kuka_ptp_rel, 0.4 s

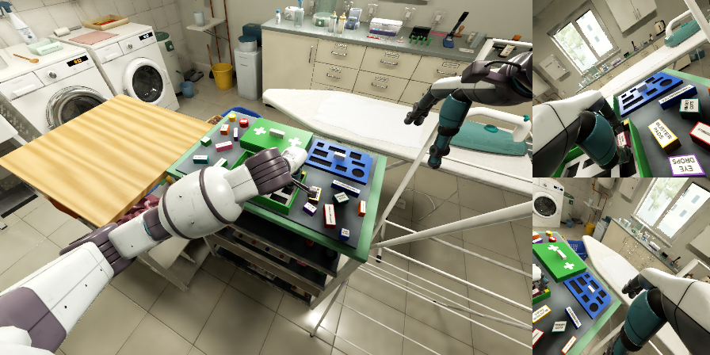R joints 73 61 -30 131 -121 97 -130, 606 -282 277, 0 0 -100, 100 0 0, 119, tips 21 -14 152, 30 130 154, 6 130 155. L joints 57 30 -53 125 11 -82 48, 641 -18 53, 22 -7 -97, -94 25 -23, 14, tips 21 -33 153, 23 -79 155, 9 -55 83. Torso joints 477. Camera 194 11 575, 64 9 -77, 14 -99 0

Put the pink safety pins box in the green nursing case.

L: PTP_REL {A1 0.14, A2 -0.01, A3 0.18, A4 0.46, A5 0.23, A6 -0.57, A7 -0.05}
L: GRIP(19.3)
L: SET_thumb({thumb_x -0.2, thumb_y 3.9, thumb_z 0.1})
L: SET_index({index_x -1.1, index_y -4.5, index_z 0.3})
